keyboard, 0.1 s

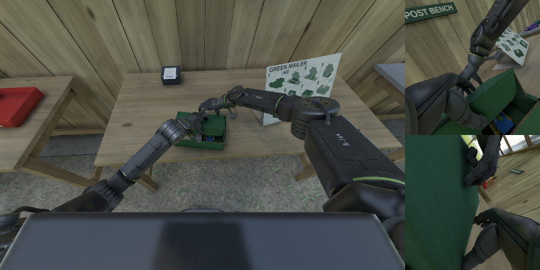R 35 582 495, -15 96 22, -98 -18 9, 79, tips 13 -5 103, 18 82 106, 3 90 105, -11 90 102, -24 88 86. L 6 525 377, 37 91 20, -31 32 -90, 55, tips 12 -6 105, 20 -73 105, 5 -73 105, -8 -34 56, -18 -33 50. Base. Head 0 58. Camera 1474, 0 85 53, 100 0 0

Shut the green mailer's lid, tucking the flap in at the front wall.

L> f3 s2 i1 l1 x15
